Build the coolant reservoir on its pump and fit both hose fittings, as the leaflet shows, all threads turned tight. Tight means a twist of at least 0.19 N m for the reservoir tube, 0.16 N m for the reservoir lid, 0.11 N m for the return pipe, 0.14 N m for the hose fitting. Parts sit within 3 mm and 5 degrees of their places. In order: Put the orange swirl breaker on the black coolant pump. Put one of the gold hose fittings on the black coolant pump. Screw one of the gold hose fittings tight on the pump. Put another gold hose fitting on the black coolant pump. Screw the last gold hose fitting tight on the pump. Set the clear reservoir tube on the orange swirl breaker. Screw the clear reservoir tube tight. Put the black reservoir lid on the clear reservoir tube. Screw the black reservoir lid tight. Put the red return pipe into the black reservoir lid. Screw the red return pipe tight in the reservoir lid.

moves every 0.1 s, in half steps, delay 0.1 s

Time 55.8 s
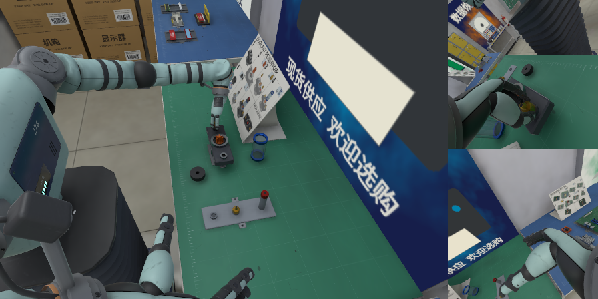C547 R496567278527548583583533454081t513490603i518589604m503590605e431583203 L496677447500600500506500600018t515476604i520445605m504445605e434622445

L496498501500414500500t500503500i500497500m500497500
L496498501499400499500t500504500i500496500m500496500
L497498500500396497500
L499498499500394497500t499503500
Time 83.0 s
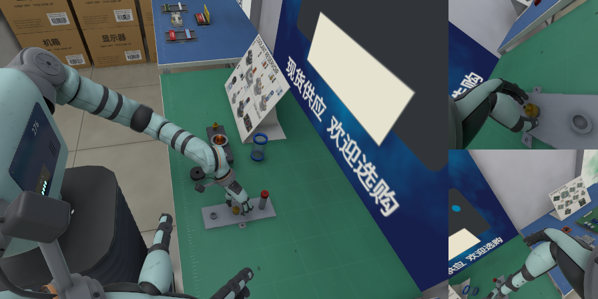C547 R496567278527548583583533454081t513490603i518589604m503590605e431583203 L515692363501600501412500548037t513486604i520436605m505436605e435645417

L499506501
hold
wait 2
Lt500494500i500506500m500505500
Lt500488500i500511500m500511500
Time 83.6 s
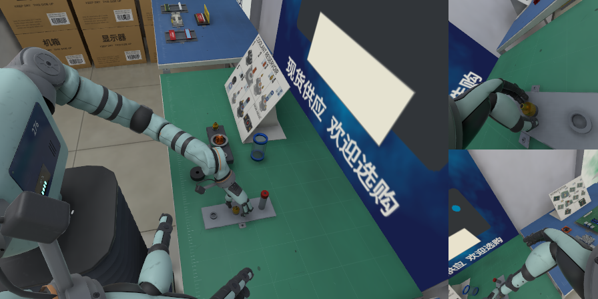C547 R496567278527548583583533454081t513490603i518589604m503590605e431583203 L515693363501600501412500548037t513486604i520436605m505436605e435645417

Lt500491500i500509500m500509500
Lt500495499i499502499m500501499
Lt500491498i499504499m500503499
Lt501485496i499506498m500505498
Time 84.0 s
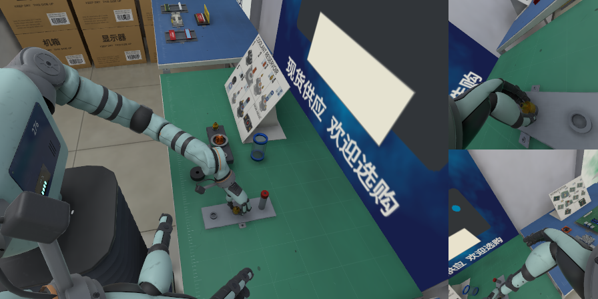C547 R496567278527548583583533454081t513490603i518589604m503590605e431583203 L515693363501600501412500548020t513477604i520445605m505445605e435645417

Li499507498
Lt502485496i499508498m500505499
hold
Lt502485495
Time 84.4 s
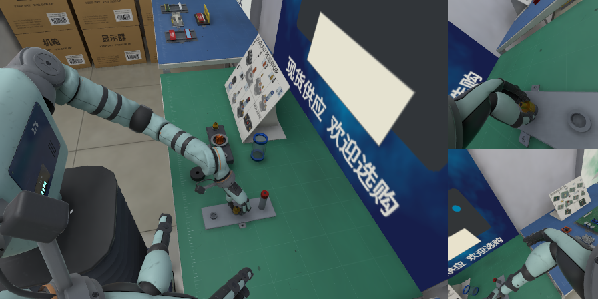C547 R496567278527548583583533454081t513490603i518589604m503590605e431583203 L515693363501600501412500548016t513475604i520445605m505447604e435645417

hold
L499488501500496500500
L497472503500488500500
L494460514499482499500
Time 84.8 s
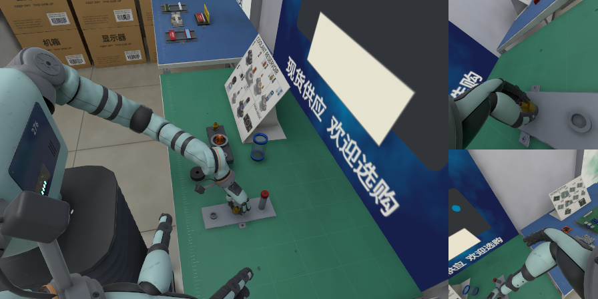C547 R496567278527548583583533454081t513490603i518589604m503590605e431583203 L515692363501600501412500547016t513474604i520445605m505447604e435645417

L490454535499476499500
L487454552500472500500
L484456566500466500500
L483458575500464500500
